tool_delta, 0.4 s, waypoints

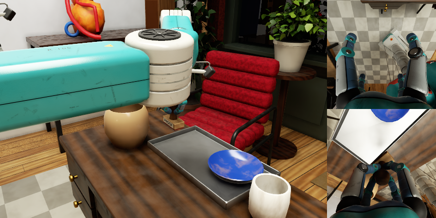R 24 276 670, -2 100 2, -84 0 -55, 11, tips 0 -12 122, 14 0 122, 0 13 122, -11 0 122. L -444 143 647, 0 100 0, 98 0 -19, 126, tips 0 73 123, 73 0 123, 0 -73 123, -73 0 123. Camera 443, 0 38 92, 100 1 0

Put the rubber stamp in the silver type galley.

R559482553501500500489t500514492i479500487m500479487r521500487 L500500500500500500500
